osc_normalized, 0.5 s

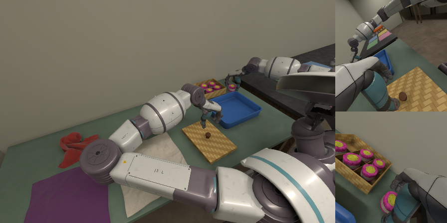R 878 -441 43, 0 0 -100, 100 9 0, 84, tips 21 6 153, 30 110 154, 5 110 155. L 531 49 143, 0 0 -100, -4 100 0, 62, tips 21 -17 153, 30 -99 155, 6 -99 155. Base. Camera 47 497 773, 70 -29 -65, -42 -90 -5

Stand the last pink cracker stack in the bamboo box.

[0.000, 0.000, 0.000, 0.000, 0.000, 0.000, -0.06, 0.001, 0.053, 0.000, 0.000, -0.058, 0.000, 0.000, -0.052, 0.000, 0.000, 0.000, 0.000, 0.000, 0.000, 0.000, -0.05, 0.000, 0.000, 0.000, 0.000, 0.000, 0.000, 0.000, 0.000, 0.000, 0.000, 0.000, 0.000]
